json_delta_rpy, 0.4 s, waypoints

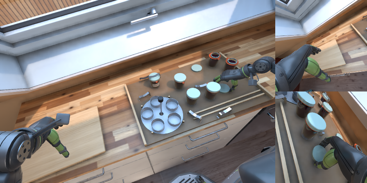R 387 -460 27, 0 0 -100, 90 43 -1, 63, tips 15 9 124, 24 87 125, 6 88 125, -10 40 64, -21 39 58. L 463 336 306, 0 0 -100, -100 0 0, 96, tips 15 12 123, 21 -106 124, 4 -106 125, -13 -107 122, -28 -104 102. Base. Camera 149 156 720, 60 -23 -77, -53 -84 -16

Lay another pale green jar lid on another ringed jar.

{"right": {"position": {"x": 0.7, "y": -1.2, "z": 26.9}, "rotation": {"roll": -0.2, "pitch": -0.5, "yaw": 0.0}, "grip": 0.48, "thumb": {"thumb_x": 1.2, "thumb_y": 17.8, "thumb_z": -1.1}, "index": {"index_x": -1.0, "index_y": -12.0, "index_z": -1.0}, "middle": {"middle_x": 0.0, "middle_y": -11.3, "middle_z": -1.0}, "ring": {"ring_x": 0.0, "ring_y": 0.0, "ring_z": -3.0}, "little": {"little_x": 1.0, "little_y": 0.0, "little_z": -3.0}}, "left": {"position": {"x": 0.4, "y": 0.2, "z": -0.2}}, "base": {"forward": -0.4, "left": -0.5, "turn_left": 0.0}}
